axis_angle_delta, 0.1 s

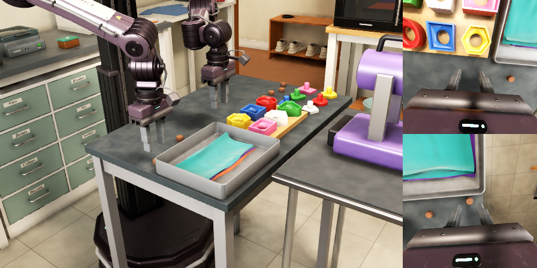R 451 -206 63, 0 -1 -100, 25 -97 1, 39. L 383 69 79, 0 0 -100, 26 -97 0, 40. Base. Camera 1307 -673 570, -72 52 -45, 60 80 -5

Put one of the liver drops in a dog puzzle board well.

right position: 0.0 0.0 -0.1
left position: -0.8 3.3 0.1; rotation: 0.55 0.54 0.64 0.1; gripper: 3.9
base: 0.0 0.0 0.0
